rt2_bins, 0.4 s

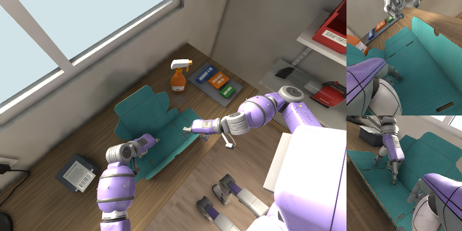R 445 -20 874, 4 20 -98, 84 53 14, 30, tips 16 16 107, 16 79 107, 6 43 74, -10 40 66. L 549 169 813, 1 1 -100, -11 99 1, 69, tips 16 8 122, 17 -107 123, 6 -44 74, -10 -40 66. Base. Camera 359 191 1577, 30 -27 -92, -64 -77 1

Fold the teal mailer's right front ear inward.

0 127 123 95 138 133 171 174 128 128 128 128 128 128 128 128 128 128 128 128 128 128 128 128 128 128 78 128 128 128 127 132 129 128 128 128 128 128 128 128 128 128
